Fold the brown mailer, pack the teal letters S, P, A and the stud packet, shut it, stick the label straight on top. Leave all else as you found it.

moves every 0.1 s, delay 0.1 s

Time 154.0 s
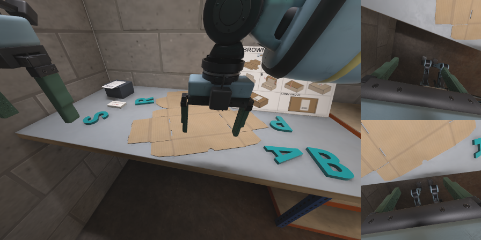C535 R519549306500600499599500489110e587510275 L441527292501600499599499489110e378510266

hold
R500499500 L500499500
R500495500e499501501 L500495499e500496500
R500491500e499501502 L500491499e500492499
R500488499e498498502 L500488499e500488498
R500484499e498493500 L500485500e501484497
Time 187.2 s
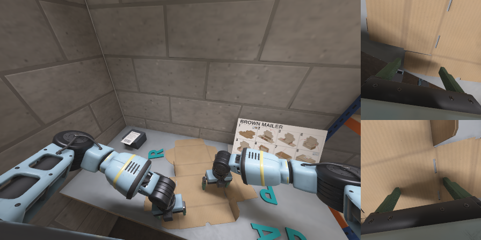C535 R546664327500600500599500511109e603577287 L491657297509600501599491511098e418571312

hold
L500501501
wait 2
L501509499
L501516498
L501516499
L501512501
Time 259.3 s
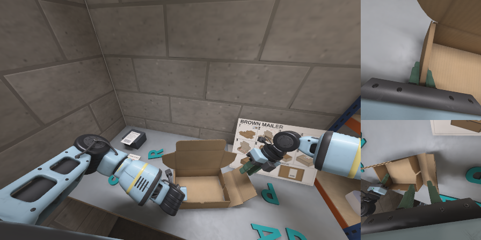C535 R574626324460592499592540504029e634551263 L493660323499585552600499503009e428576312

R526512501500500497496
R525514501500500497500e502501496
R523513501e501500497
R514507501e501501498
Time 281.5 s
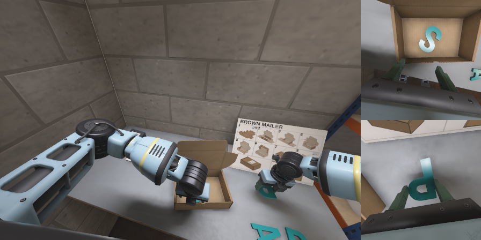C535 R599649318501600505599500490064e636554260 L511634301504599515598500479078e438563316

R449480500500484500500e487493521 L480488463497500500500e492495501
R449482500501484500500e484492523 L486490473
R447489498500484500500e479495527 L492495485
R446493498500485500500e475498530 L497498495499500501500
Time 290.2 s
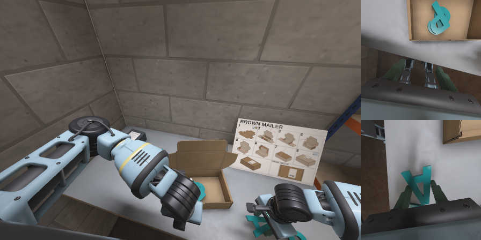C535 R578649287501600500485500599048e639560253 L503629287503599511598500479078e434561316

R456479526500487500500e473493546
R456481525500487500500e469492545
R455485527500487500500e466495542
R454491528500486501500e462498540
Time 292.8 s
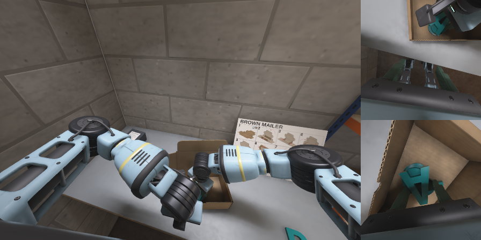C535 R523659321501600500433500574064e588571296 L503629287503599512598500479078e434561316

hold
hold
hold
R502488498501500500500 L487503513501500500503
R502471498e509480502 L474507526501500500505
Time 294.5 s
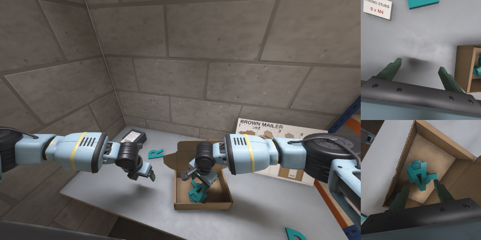C535 R524642320501600501433500574064e592561297 L454641331505598517597499475095e385556297

L462509538502501500500e491500491
L465509540502501500506e497501496
L468507544502501500500e501502501
L471506544503501500503e505504505
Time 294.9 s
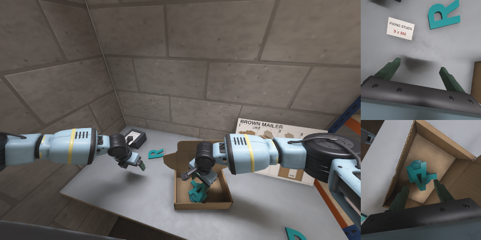C535 R524642320501600501433500574064e592561297 L437645348506598520597499474101e381556294

L477505538
L482502531502501499500
L488502519
L494501510
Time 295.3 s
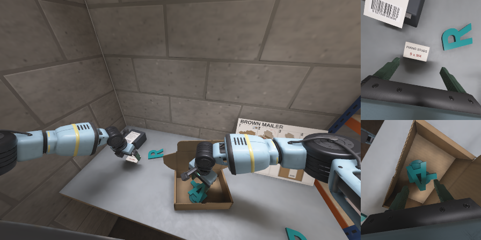C535 R524642320501600501433500574064e592561297 L426647365507597523596499472104e383558296

L498500504501500501500
hold
hold
hold
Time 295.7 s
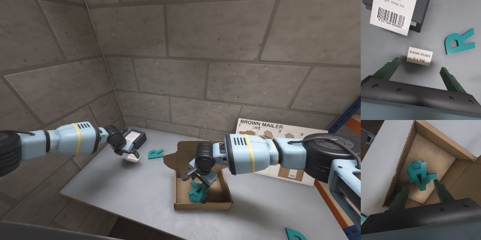C535 R524642320501600501433500574064e592561297 L425647367507597524596500472104e384558296

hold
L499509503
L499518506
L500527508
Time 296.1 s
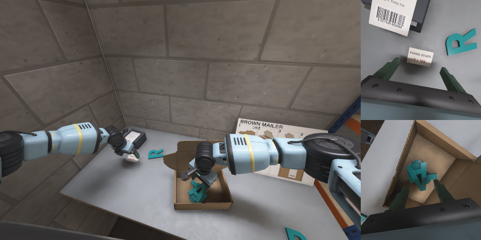C535 R524642320501600501433500574064e592561297 L424650368507597523596500472104e385559297

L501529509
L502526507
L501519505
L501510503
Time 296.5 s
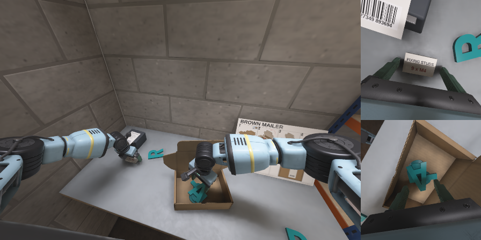C535 R524642320501600501433500574064e592561297 L425661372507597523596500472104e390566300

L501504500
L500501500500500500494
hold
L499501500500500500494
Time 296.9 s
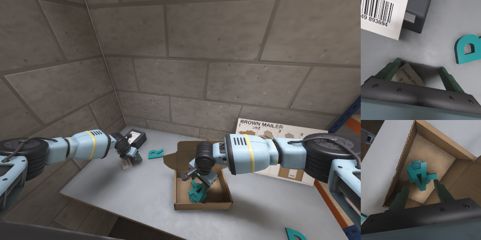C535 R524642320501600501433500574064e592561297 L425662372507597524596500472098e392568301

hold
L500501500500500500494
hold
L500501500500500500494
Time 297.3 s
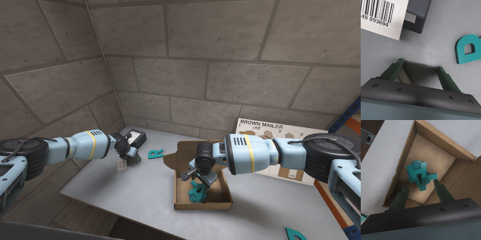C535 R524642320501600501433500574064e592561297 L425662372507597524596500472087e392568300

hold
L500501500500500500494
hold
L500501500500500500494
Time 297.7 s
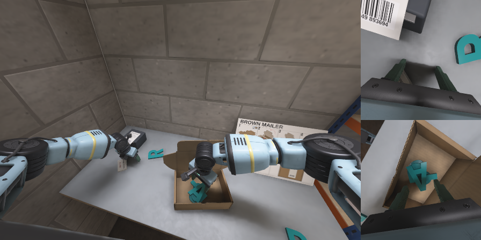C535 R524642320501600501433500574064e592561297 L425662372507597524596500472075e392568300

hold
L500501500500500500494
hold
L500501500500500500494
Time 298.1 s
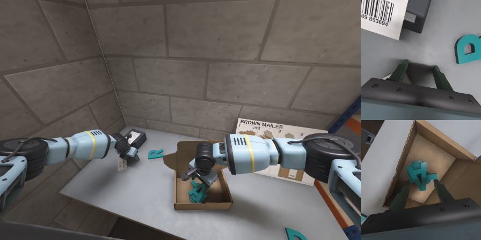C535 R524642320501600501433500574064e592561297 L425662372507597524596500472063e392568300

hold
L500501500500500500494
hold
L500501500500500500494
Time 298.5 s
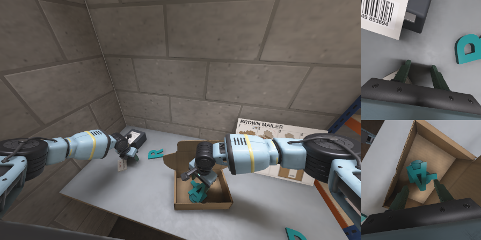C535 R524642320501600501433500574064e592561297 L425662372507597524596500472051e392568300

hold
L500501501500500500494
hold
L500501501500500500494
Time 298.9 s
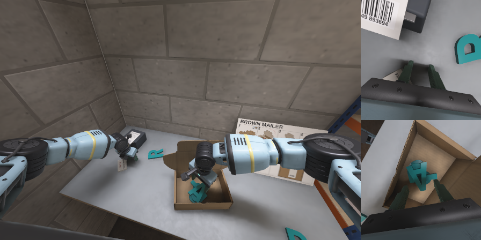C535 R524642320501600501433500574064e592561297 L425662372507597524596500472039e392568300

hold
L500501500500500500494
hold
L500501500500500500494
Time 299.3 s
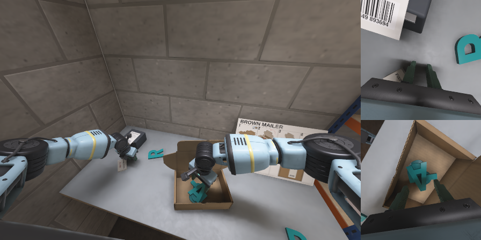C535 R524642320501600501433500574064e592561297 L425662372507597524596500472027e392568300

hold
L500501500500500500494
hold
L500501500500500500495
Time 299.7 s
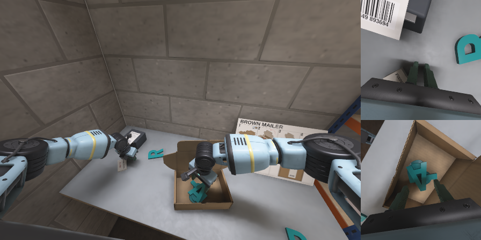C535 R524642320501600501433500574064e592561297 L425662372507597524596500472015e392568300

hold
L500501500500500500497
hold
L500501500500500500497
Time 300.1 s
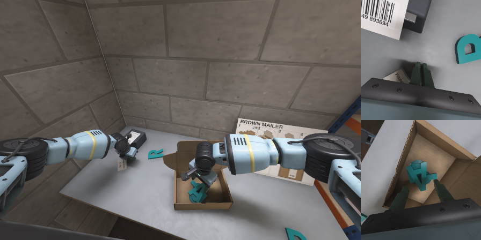C535 R524642320501600501433500574064e592561297 L425662372507597524596500472006e392568300

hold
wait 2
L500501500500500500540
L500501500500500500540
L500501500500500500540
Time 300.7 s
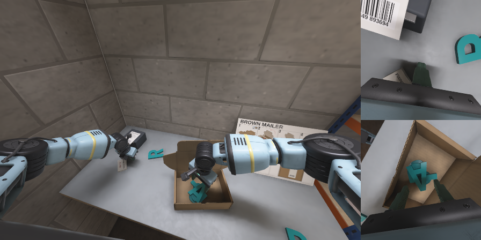C535 R524642320501600501433500574064e592561297 L425662372507597524596500472001e392568300

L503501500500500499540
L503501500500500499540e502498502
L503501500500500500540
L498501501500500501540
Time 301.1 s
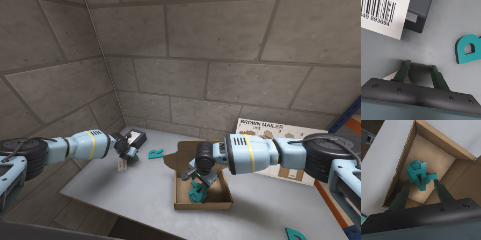C535 R524642320501600501433500574064e592561297 L426662372508597524596499472059e392568301

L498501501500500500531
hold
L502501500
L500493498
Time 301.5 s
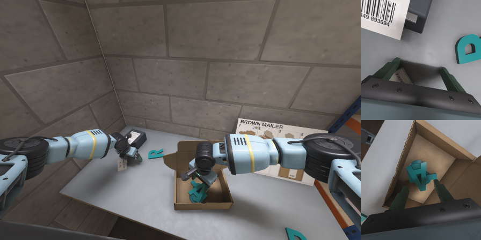C535 R524642320501600501433500574064e592561297 L425662372507597523596500472104e392567301

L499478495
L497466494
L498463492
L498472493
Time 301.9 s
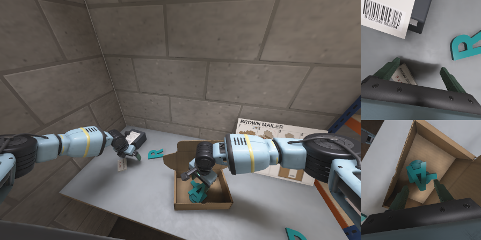C535 R524642320501600501433500574064e592561297 L424654370507597524596500472104e387562298

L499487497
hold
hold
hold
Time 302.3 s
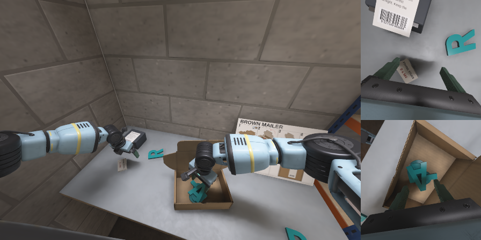C535 R524642320501600501433500574064e592561297 L424647368507597523596500472104e384559296

hold
L497501497500495500496e499496499
L493502494500489500500
L490501491500485501494
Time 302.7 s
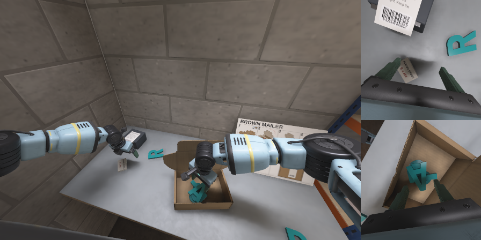C535 R524642320501600501433500574064e592561297 L423647368506597524597500477100e384558296

L489502489500482501500
L488502489501481500494
L487502489501481500500
L488502489501481501494
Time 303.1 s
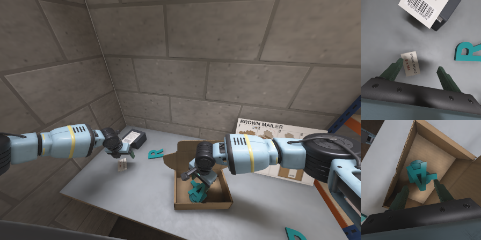C535 R524642320501600501433500574064e592561297 L418648363499597525600500504088e381558294

L488502490502482501500
L491502492502486500495
L494501494501490500500e497497497
L496500497500493500500
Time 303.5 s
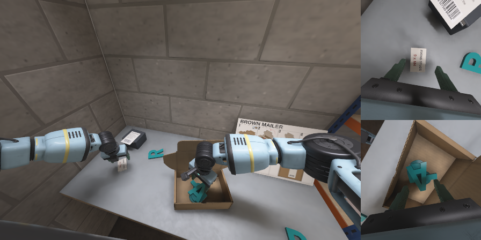C535 R524642320501600501433500574064e592561297 L413649359492596526596500528077e378558291

L498500499
L499501499500499500500
hold
hold
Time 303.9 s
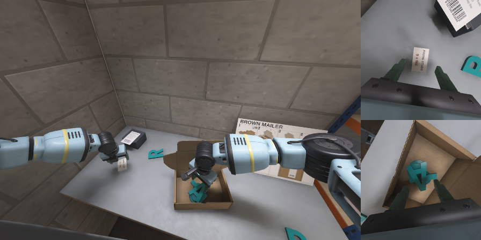C535 R524642320501600501433500574064e592561297 L412649359491596526595500533077e377557290

hold
hold
L500508499
L500517499
L499525502
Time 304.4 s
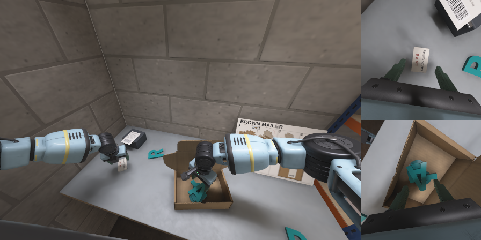C535 R524642320501600501433500574064e592561297 L413651358491596526595500533077e378558291

L498527505
L498524505
L498517504
L499508502
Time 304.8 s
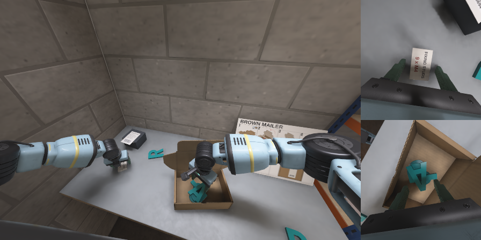C535 R524642320501600501433500574064e592561297 L412662360491596526595500533077e381564293

L500502501
L500501500
L500501500500500500494
hold
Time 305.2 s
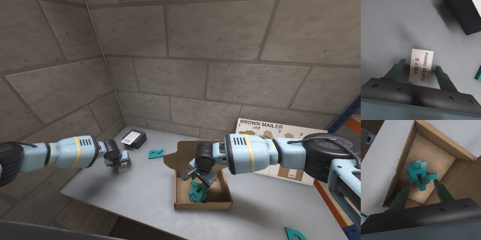C535 R524642320501600501433500574064e592561297 L412663361491596526595500533077e382565294

L500501500500500500494
L500501500500500500494
L499501500500500500494
L499501500500500500494
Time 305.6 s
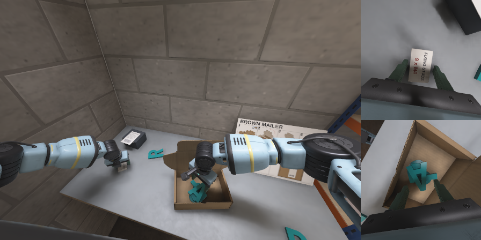C535 R524642320501600501433500574064e592561297 L412663361491596526595500532061e382565294

L499501500500500500494
L500501500500500500494
L500501500500500500494
L500501500500500500494
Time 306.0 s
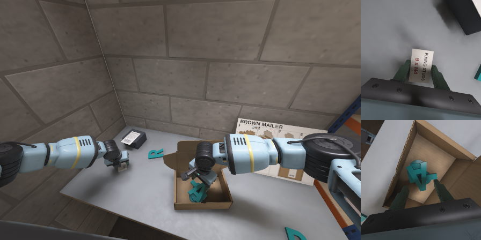C535 R524642320501600501433500574064e592561297 L412663361491596526595500532052e382565294

hold
hold
L500501500500500500494
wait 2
R511494501501500500500 L500487500e497491500
R524486502502500500500 L504474497499501500500e492484497
R535480503503500500500 L517469489499507500500e491483495
